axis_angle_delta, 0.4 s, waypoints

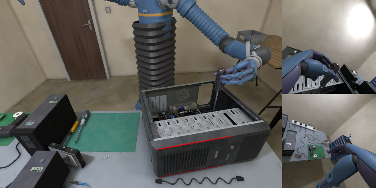R 870 12 627, 0 0 -100, 100 0 0, 116, tips 15 -27 139, 23 111 142, 6 111 142, -11 112 137. L 514 883 315, 79 -58 -18, -60 -80 -6, 29, tips 15 -21 145, 23 -66 142, 6 -65 142, -9 -36 58. Camera 1057 1096 598, -50 -67 -55, -76 64 -9

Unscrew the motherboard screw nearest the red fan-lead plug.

right position: 0.0 -0.1 0.0; rotation: 0.71 -0.70 -0.01 0.2
left position: 0.0 0.0 -2.0; rotation: 0.00 -0.09 -1.00 4.5; gripper: 1.4; thumb: 0.1 -1.6 0.0; index: -0.1 1.0 -0.3; middle: 0.0 0.9 -0.4; ring: 0.0 0.0 0.0
